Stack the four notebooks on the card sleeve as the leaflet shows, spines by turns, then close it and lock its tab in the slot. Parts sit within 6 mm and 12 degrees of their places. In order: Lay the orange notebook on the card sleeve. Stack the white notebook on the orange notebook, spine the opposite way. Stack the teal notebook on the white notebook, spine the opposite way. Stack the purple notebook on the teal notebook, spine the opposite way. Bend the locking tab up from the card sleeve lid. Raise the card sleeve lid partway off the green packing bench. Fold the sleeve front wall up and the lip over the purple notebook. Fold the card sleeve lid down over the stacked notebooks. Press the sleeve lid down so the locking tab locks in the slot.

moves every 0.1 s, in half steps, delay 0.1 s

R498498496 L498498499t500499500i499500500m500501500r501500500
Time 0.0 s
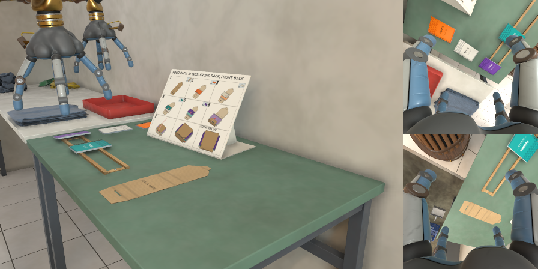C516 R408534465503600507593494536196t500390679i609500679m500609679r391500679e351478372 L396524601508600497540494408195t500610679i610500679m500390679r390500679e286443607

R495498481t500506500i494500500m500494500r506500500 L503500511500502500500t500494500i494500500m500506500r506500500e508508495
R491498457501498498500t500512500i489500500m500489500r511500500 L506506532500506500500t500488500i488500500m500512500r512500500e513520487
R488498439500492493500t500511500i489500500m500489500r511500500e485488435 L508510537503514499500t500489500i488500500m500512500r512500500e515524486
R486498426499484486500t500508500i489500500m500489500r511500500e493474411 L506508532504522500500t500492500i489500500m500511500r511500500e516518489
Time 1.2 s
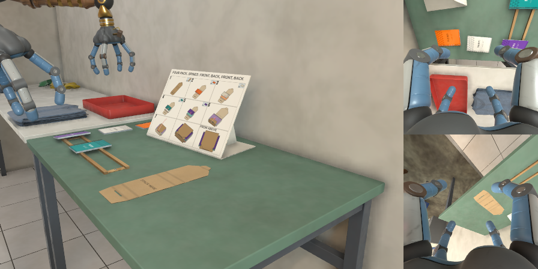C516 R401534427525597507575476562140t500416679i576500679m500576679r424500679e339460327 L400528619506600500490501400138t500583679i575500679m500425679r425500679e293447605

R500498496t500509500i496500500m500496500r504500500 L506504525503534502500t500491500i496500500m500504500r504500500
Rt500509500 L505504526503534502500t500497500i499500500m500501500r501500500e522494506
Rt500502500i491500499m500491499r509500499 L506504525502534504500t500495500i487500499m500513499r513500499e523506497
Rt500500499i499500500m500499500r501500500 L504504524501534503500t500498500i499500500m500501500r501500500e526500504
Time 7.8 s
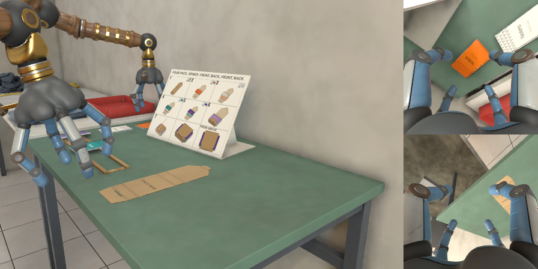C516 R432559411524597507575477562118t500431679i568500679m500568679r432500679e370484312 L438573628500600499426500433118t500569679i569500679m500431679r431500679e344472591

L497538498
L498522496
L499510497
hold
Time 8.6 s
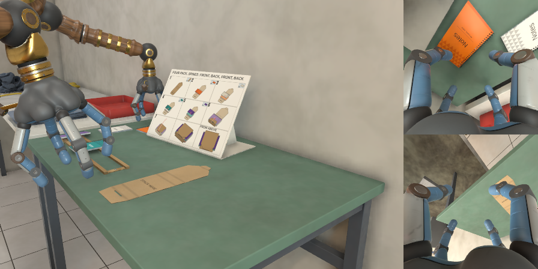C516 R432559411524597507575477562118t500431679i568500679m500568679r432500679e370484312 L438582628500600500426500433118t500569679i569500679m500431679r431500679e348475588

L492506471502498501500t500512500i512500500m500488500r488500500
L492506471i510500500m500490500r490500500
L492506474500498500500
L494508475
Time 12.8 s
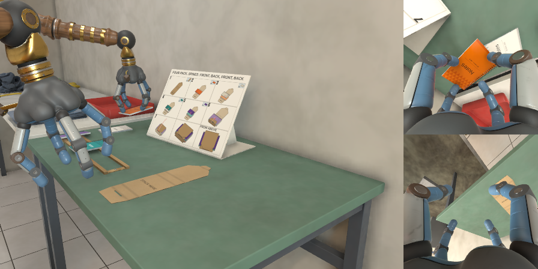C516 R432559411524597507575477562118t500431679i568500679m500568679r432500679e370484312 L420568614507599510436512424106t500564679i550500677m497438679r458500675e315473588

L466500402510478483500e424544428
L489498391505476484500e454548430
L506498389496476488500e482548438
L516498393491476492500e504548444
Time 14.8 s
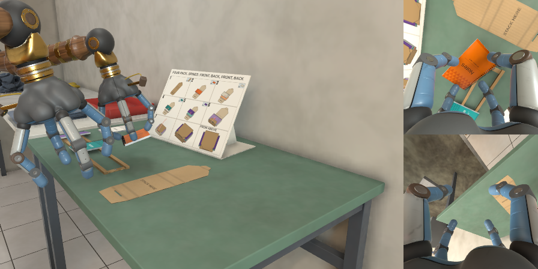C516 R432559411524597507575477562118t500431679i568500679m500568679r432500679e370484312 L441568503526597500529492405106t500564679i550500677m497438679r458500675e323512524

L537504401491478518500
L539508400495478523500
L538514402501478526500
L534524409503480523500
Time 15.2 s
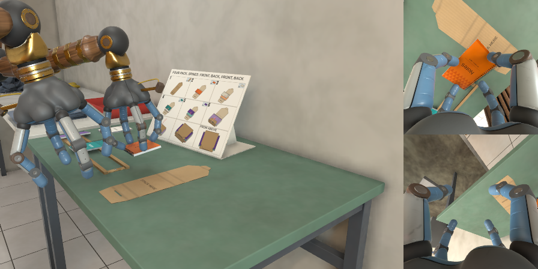C516 R432559411524597507575477562118t500431679i568500679m500568679r432500679e370484312 L450569478514599497549491413106t500564679i550500677m497438679r458500675e340515505

L527540425502484515500e564484422
L517548449502488508500
L505542477
L498528499
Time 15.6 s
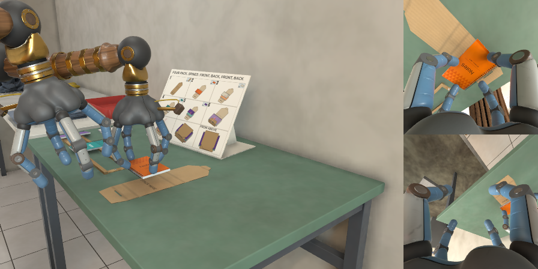C516 R432559411524597507575477562118t500431679i568500679m500568679r432500679e370484312 L456578460500600500560500420106t500564679i550500677m497438679r458500675e355512487

hold
hold
hold
hold
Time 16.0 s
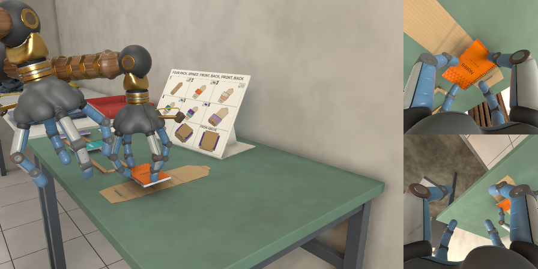C516 R432559411524597507575477562118t500431679i568500679m500568679r432500679e370484312 L456582460500600500561500421106t500564679i550500677m497438679r458500675e355512487

hold
hold
L499500506
hold
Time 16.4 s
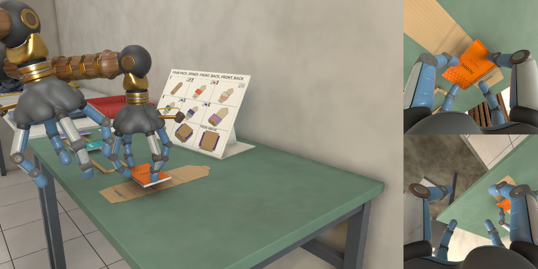C516 R432559411524597507575477562118t500431679i568500679m500568679r432500679e370484312 L456582460500600500561500420106t500564679i550500677m497438679r458500675e355512487

hold
hold
L504514500500502500500
L509528501500504500500
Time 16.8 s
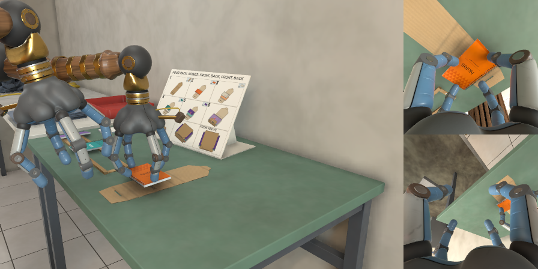C516 R432559411524597507575477562118t500431679i568500679m500568679r432500679e370484312 L457582461500600500561500420106t500564679i550500677m497438679r458500675e355512488

L506526501
L502516501i493500498r499500500
L499506502t500491498i499500500m503514497r493500502
L498500503t500500499i511500502m502502499r481500504
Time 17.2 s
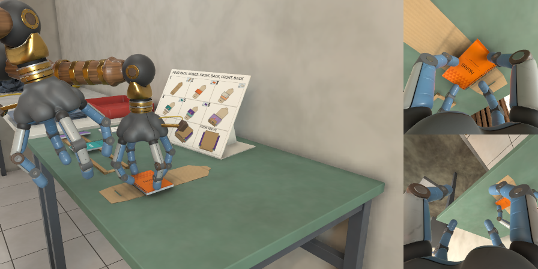C516 R432559411524597507575477562118t500431679i568500679m500568679r432500679e370484312 L458587460500600500559500419106t500564679i550500677m498438679r458500675e357511486

Lt500505500i519500502m502493500r475500504
Lt500506500i518500501m501491499r479500502
Li511500500m501492500
hold
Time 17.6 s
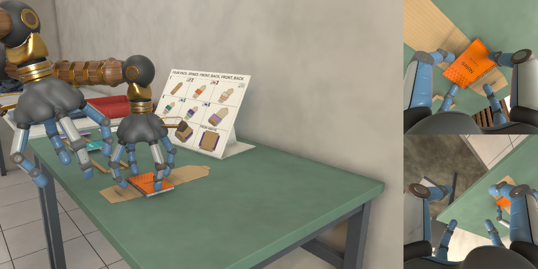C516 R432559411524597507575477562118t500431679i568500679m500568679r432500679e370484312 L458588461500600500559500419115t500568679i565500679m500433679r435500679e357511486

Lm500499500
hold
hold
L504500505
L512502507t500497500i497500500m500503500r503500500
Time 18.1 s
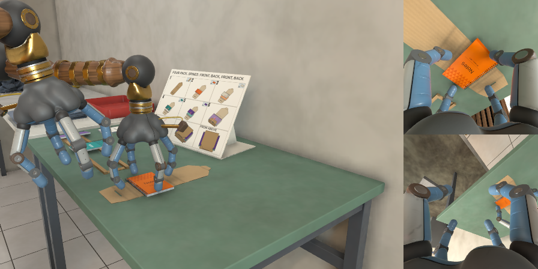C516 R432559411524597507575477562118t500431679i568500679m500568679r432500679e370484312 L458588461500600500559500419120t500570679i569500679m500430679r430500679e357511486

Lt500492500i492500500m500508500r508500500
Lt500488500i488500500m500512500r512500500
Lt500499500i498500500m500502500r502500500
Lt500496499i493500499m500507499r507500499
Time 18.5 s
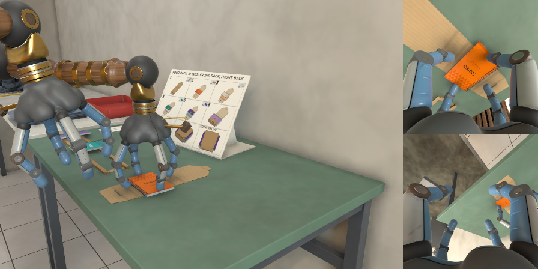C516 R432559411524597507575477562118t500431679i568500679m500568679r432500679e370484312 L460588461500600500559500419103t500561679i561500679m500438679r439500679e358511485

Lt500494499i491500499m500510499r509500499
Lt500492499i489500498m500511498r511500498
Lt500500501i500500501m500500501r500500501
L499498502t500501501i503500501m500497501r497500501
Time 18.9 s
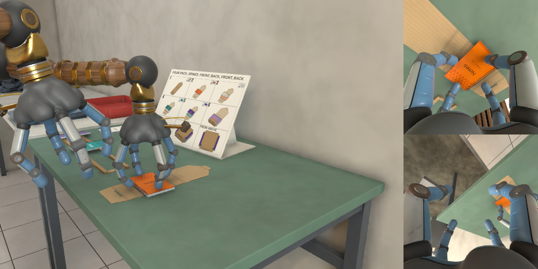C516 R432559411524597507575477562118t500431679i568500679m500568679r432500679e370484312 L460588461500600500559500419089t500555678i553500677m500447677r447500677e358511485

L499494502
L498490503
L493492500500498500500
L489498498500496500500
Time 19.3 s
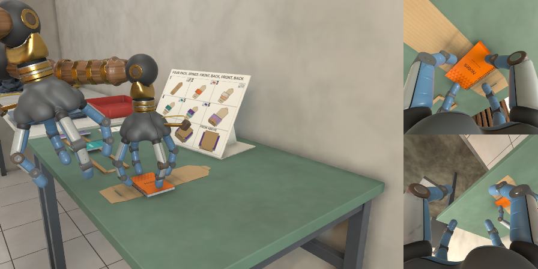C516 R432559411524597507575477562118t500431679i568500679m500568679r432500679e370484312 L460587461500600500559500420094t500557679i556500678m500444679r444500679e358511486

L491502499500496500500
L495504501t500503500i504500500m500497500r496500500
Lt500509500i509500500m500491500r491500500
L499500502t500512500i513500500m500487500r487500500
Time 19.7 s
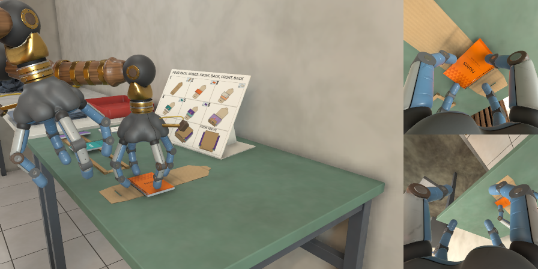C516 R432559411524597507575477562118t500431679i568500679m500568679r432500679e370484312 L459587461500600500561500421095t500558679i557500678m500443679r443500679e357511486

hold
hold
hold
hold
hold
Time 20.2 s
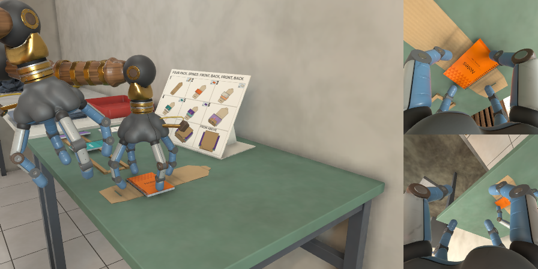C516 R432559411524597507575477562118t500431679i568500679m500568679r432500679e370484312 L459588461500600500561500421119t500569679i569500678m500431679r430500679e357511486

L504500500500504500500
L509500501500506500500
L506502501
L501506503
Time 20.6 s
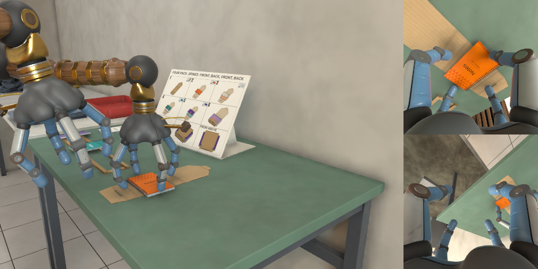C516 R432559411524597507575477562118t500431679i568500679m500568679r432500679e370484312 L460588461500600500559500419119t500569679i569500678m500430679r430500679e358511485

hold
hold
Lt500497500i497500500m500503500r503500500
Lt500492500i492500500m500508500r508500500
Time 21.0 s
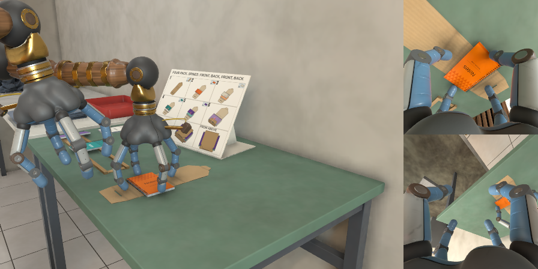C516 R432559411524597507575477562118t500431679i568500679m500568679r432500679e370484312 L460589461500600500559500419119t500569679i569500678m500430679r430500679e359511485

Lt500488500i488500500m500512500r512500500
Lt500498500i497500500m500503500r503500500
Lt500494499i491500499m500510499r509500499
Lt500489498i486500497m500516497r514500497
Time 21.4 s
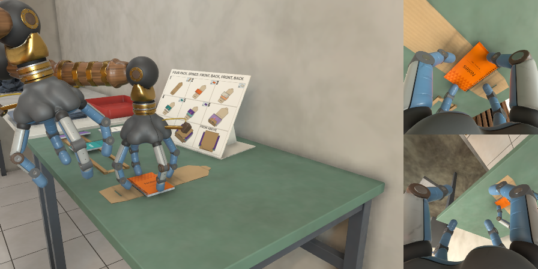C516 R432559411524597507575477562118t500431679i568500679m500568679r432500679e370484312 L460589461500600500559500419107t500563679i561500679m500437679r439500679e359511485

Lt500487497i484500496m500519496r516500496
L497494501
L497488501i496500499r504500499
L499490502
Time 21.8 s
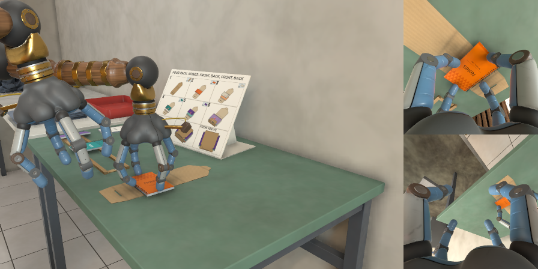C516 R432559411524597507575477562118t500431679i568500679m500568679r432500679e370484312 L460588461500600500559500419106t500563679i546500675m500437679r454500675e359511485

Li500500501
hold
hold
L495498501500498500500
L490500501500494500500
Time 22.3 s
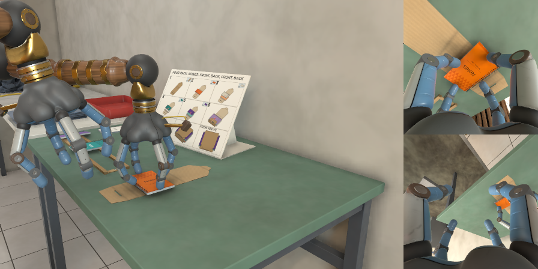C516 R432559411524597507575477562118t500431679i568500679m500568679r432500679e370484312 L460587461500600500559500419106t500563679i545500676m500437679r455500675e359511485

L492502502
L496504502
Lt500492499i506500501m500513498r494500502
Lt500501500i516500503m500502500r484500504
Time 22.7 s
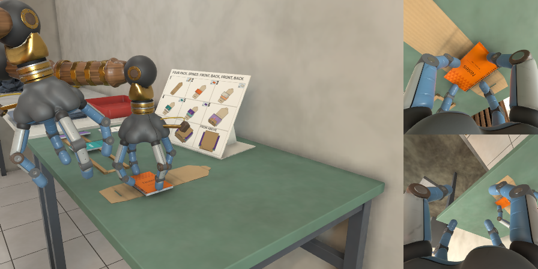C516 R432559411524597507575477562118t500431679i568500679m500568679r432500679e370484312 L459588461500600500561500421106t500563679i545500676m500437679r455500675e358511486

Lt500506500i523500503m500494500r478500503
Lt500507500m500493500r482500502
Lt500506500m500493500
Lm500497500
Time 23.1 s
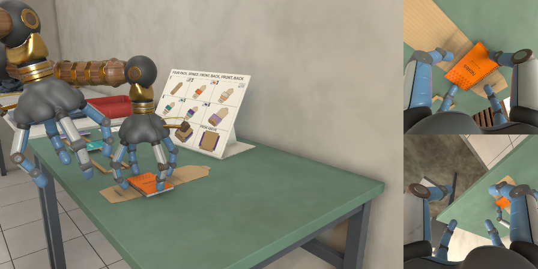C516 R432559411524597507575477562118t500431679i568500679m500568679r432500679e370484312 L459588461500600500561500421117t500569679i567500679m500432679r433500679e358511486

hold
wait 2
L498474503t500499500m500501500r501500500
L493448512498504499500
L482438538498514492500
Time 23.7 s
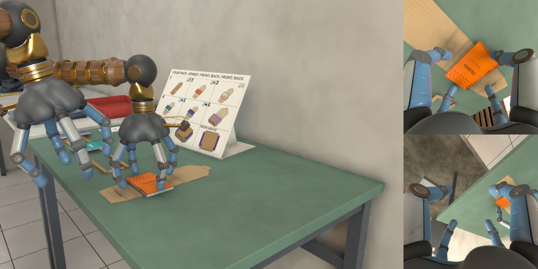C516 R432559411524597507575477562118t500431679i568500679m500568679r432500679e370484312 L459586461500600500561500421120t500570679i569500679m500431679r431500679e358511486

L470442566498520485500t500499500
L461458584498524480500
L460474590499524478500
L458486592502526478500
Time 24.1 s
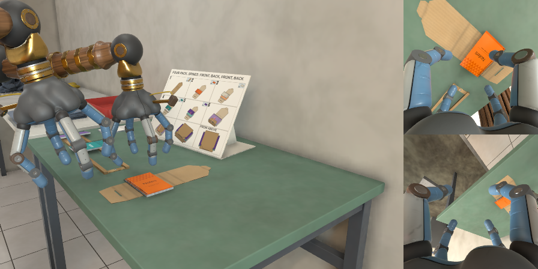C516 R432559411524597507575477562118t500431679i568500679m500568679r432500679e370484312 L454574473511599498549493413118t500569679i569500679m500431679r431500679e346514499

L457492593506528478500
L458496596509528485500e426490588
L456498600511528493500e443486575
L458500601514530499500e453484563
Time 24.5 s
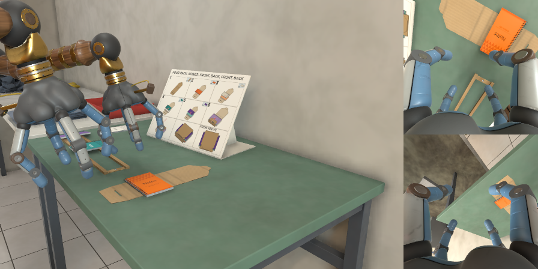C516 R432559411524597507575477562118t500431679i568500679m500568679r432500679e370484312 L446571494525597498529491405118t500569679i569500679m500431679r431500679e327513520

L458500601515530502500
L457500598515532502500
L456500600517532503500e460478558
L459500599516530505500e465474561
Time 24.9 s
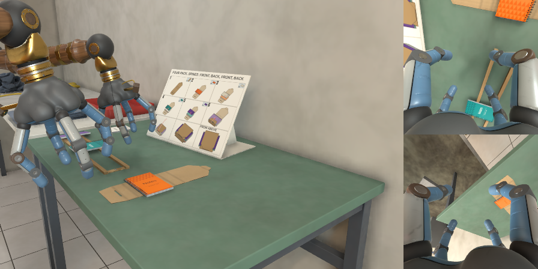C516 R432559411524597507575477562118t500431679i568500679m500568679r432500679e370484312 L438571513526597502508500400118t500569679i569500679m500431679r431500679e317509534

L459500599516530505500e467470562
L457498598516532505500e467466562
L457498598515532507500e466462564
L458500596515532507500e470458566
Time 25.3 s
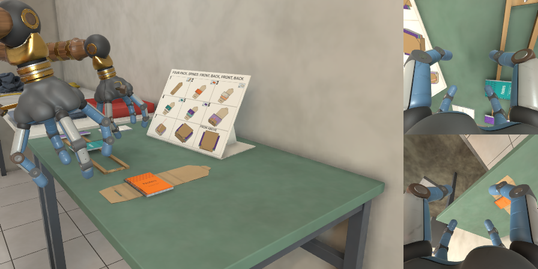C516 R432559411524597507575477562118t500431679i568500679m500568679r432500679e370484312 L428572539524597509479514403118t500569679i569500679m500431679r432500679e308502548

L458500596515530507500e471454567
L459498599515530507500e472450565
L458498596514530508500e478448564
L458500596509530512500e486446566
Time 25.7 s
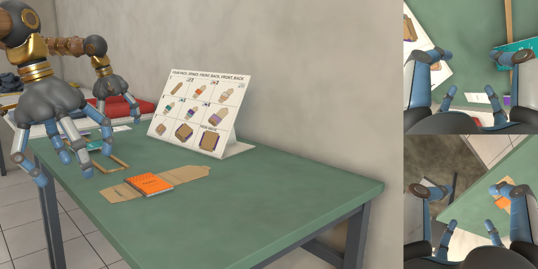C516 R432559411524597507575477562118t500431679i568500679m500568679r432500679e370484312 L419572561521597514455523413118t500569679i569500679m500431679r432500679e301492563

L458500596504528516500e497444566
L461500596496526519500e509442566
L464502590490526520500e518448560
L464506590488526521500e517474534
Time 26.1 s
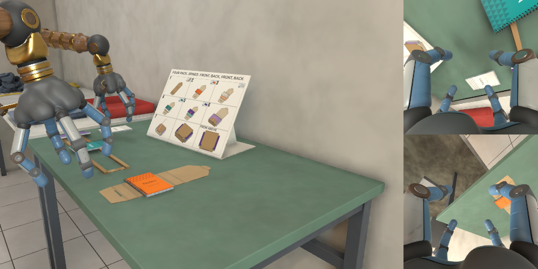C516 R432559411524597507575477562118t500431679i568500679m500568679r432500679e370484312 L410572583513598513435518426118t500569679i569500679m500431679r432500679e300479578

L464510590484524518500e520482524
L466520583488520512500e517496510
L469530570494516506500e512510496
L479534539498510503500e511516490
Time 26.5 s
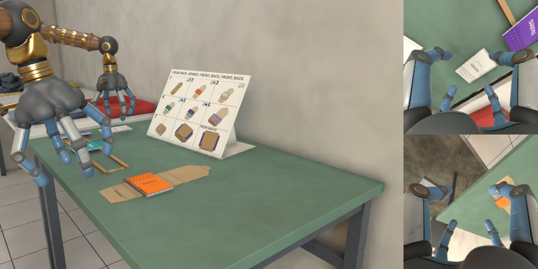C516 R432559411524597507575477562118t500431679i568500679m500568679r432500679e370484312 L402575603501600501421502439118t500569679i569500679m500431679r432500679e303474584

L492528514e510512495
L498516499
L498504496
hold
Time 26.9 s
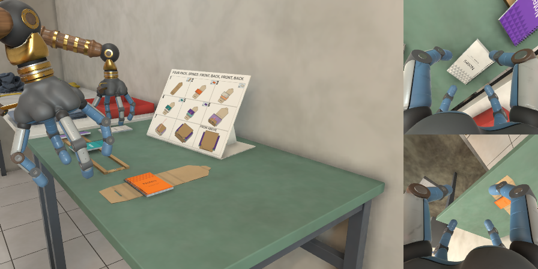C516 R432559411524597507575477562118t500431679i568500679m500568679r432500679e370484312 L400582608500600500418499443118t500569679i569500679m500431679r432500679e305476583

hold
hold
hold
L500498496
hold
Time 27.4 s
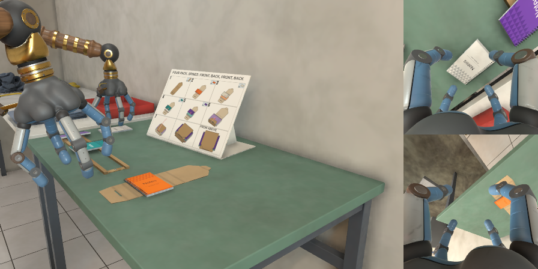C516 R432559411524597507575477562118t500431679i568500679m500568679r432500679e370484312 L400582608500600500418500443118t500569679i569500679m500431679r432500679e305476583

L499498495
hold
hold
hold
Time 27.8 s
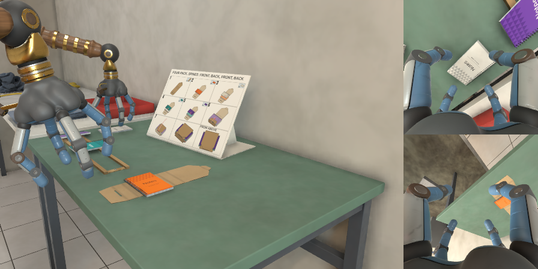C516 R432559411524597507575477562118t500431679i568500679m500568679r432500679e370484312 L400582607500600500418500443118t500569679i569500679m500431679r432500679e305477582

L497516501498500499500
L498532503
L499530502
L498520499501500498500
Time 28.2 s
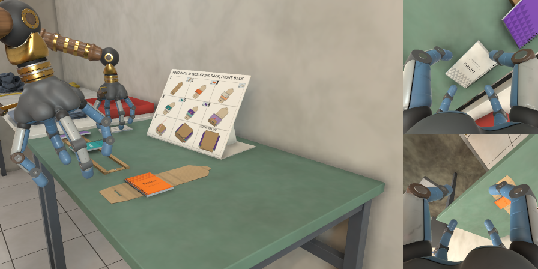C516 R432559411524597507575477562118t500431679i568500679m500568679r432500679e370484312 L400587608500600499418499442118t500569679i569500679m500431679r432500679e306478582

L498510496
hold
hold
Lt500497500i497500500m500503500r503500500
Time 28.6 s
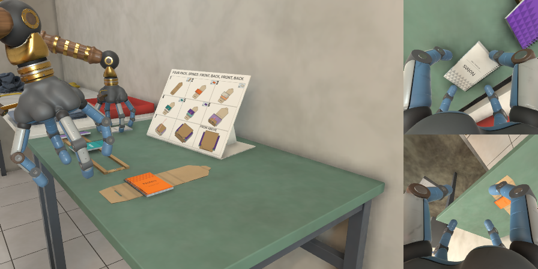C516 R432559411524597507575477562118t500431679i568500679m500568679r432500679e370484312 L400589608501600500418500442118t500569679i569500679m500431679r432500679e306479581

Lt500492500i492500500m500508500r508500500
Lt500497500i498500500m500502500r502500500
L498498499t500496499i493500499m500507499r507500499
Lt500498500i498500500m500502500r503500500
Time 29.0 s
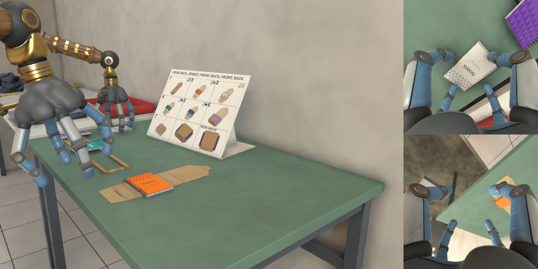C516 R432559411524597507575477562118t500431679i568500679m500568679r432500679e370484312 L400589608501600500418500442108t500563679i564500679m500436679r436500679e306479581

Lt500495500i495500500m500505500r505500500
Lt500500501i496500500m500500501r504500500
Lt500501500i495500500
Lt500495499i494500499m500508499r506500499
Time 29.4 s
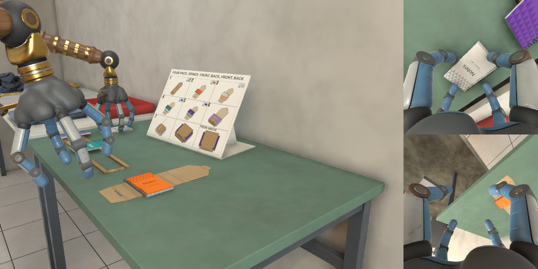C516 R432559411524597507575477562118t500431679i568500679m500568679r432500679e370484312 L400589608501600500418500442106t500563679i560500679m500437679r441500679e306479581

Lt500489498i488500498m500516497r513500497
L499496497t500485497i484500496m500521495r518500495
L499482497
L498466499r507500498
